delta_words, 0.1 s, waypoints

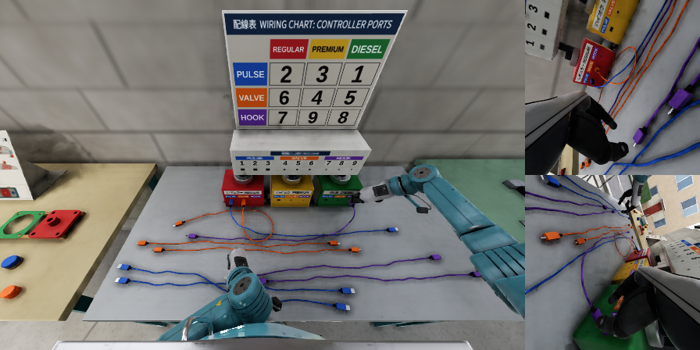R 377 567 405, -2 92 40, -100 1 -9, 15, tips 17 27 124, 15 70 125, 7 44 68. L -99 600 163, -42 91 -3, 7 0 -100, 16, tips 16 -25 124, 15 -69 125, 7 -44 74. Base. Head 0 46. Camera 661, 0 72 70, 100 0 0

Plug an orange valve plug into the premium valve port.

R left 4 up 14 near 10 tipnear 2 cw 14 tipright 2 open 1t500500500i500499500m500500503 L left 1 up 1 tipaway 0 close 1t501499500i500500500m500501499 B500500500
